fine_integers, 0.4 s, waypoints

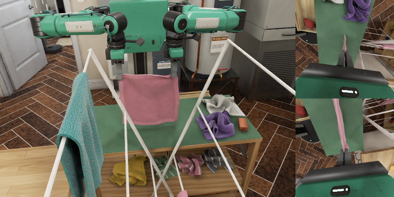R 629 -122 1110, 1 -1 -100, 100 -2 1, 3. L 634 98 1103, 0 0 -100, 100 -2 0, 4. Base. Camera 1498 -81 1531, -85 7 -53, 10 99 -4
62920,-12196,111020,22322,21911,-92,266,63421,9806,110305,22417,21998,-61,406,0,0,0

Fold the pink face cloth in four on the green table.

60908,-12136,107712,22349,21893,-108,17,61496,9978,106844,22408,21995,-48,0,3,1,1
